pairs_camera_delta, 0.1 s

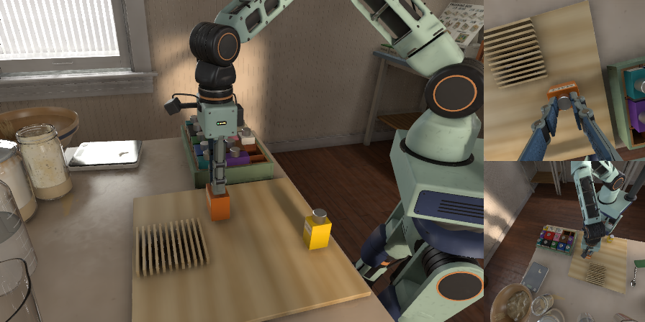R -53 42 711, -2 87 49, -27 -48 83, 25. Base. Camera 480, 2 -87 -49

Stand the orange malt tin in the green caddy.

position x=+0 y=-10 z=-5 grip=-24 | base forward=+0 left=+0 turn_left=+0.0
